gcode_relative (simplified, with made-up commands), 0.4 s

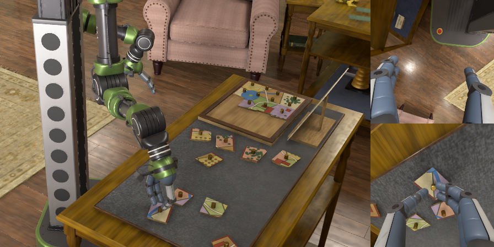R 292 -613 844, 0 0 -100, -64 77 0, 14, tips 0 -16 145, 12 15 146, -12 15 147. L 128 220 739, 16 0 -99, -99 0 -16, 126, tips 0 75 145, 12 -74 147, -12 -74 147. Base. Camera 345 -1796 1826, 0 85 -52, 100 4 6

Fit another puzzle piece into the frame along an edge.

T1 G91 G1 X0.2 Y-0.9 Z-10.6 A0.2 B0.2 C0.0 S0.0
T1 M100 (thumb) 0.0 5.2 0.0
T1 M100 (index) 0.0 -6.3 0.1
T1 M100 (middle) 0.0 -6.3 0.1
